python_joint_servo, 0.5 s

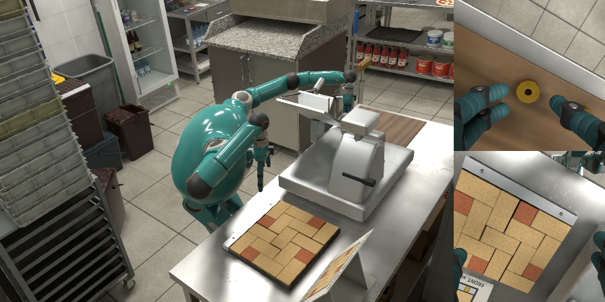R joints 134 118 -66 128 131 -115 -40, 271 -359 262, 0 0 -100, 0 100 0, 126, tips 0 -75 146, 12 74 147, -12 74 147. L joints 98 71 -64 54 -89 94 92, 615 451 55, 0 -1 -100, 8 100 -1, 41, tips 0 30 146, 12 -29 147, -12 -28 146. Torso joints 404. Base. Camera 486 -1529 1190, -23 80 -56, 97 20 -12
right.servo_j([2.335, 2.052, -1.149, 2.236, 2.286, -2.002, -0.702])
right.gripper.move(0.126)
right.move_thumb(0.000, -0.075, 0.146)
right.move_index(0.012, 0.074, 0.147)
right.move_middle(-0.012, 0.074, 0.147)
left.servo_j([1.703, 1.232, -1.119, 0.948, -1.554, 1.638, 1.599])
left.gripper.move(0.041)
left.move_thumb(0.000, 0.030, 0.146)
left.move_index(0.012, -0.029, 0.147)
left.move_middle(-0.012, -0.028, 0.146)
torso.move(0.404)
base.move(0.000, 0.000, 0.000)

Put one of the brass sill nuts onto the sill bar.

left.servo_j([1.653, 1.215, -1.122, 0.946, -1.557, 1.582, 1.598])
left.gripper.move(0.035)
left.move_thumb(0.000, 0.027, 0.146)
left.move_index(0.012, -0.026, 0.147)
left.move_middle(-0.012, -0.025, 0.146)
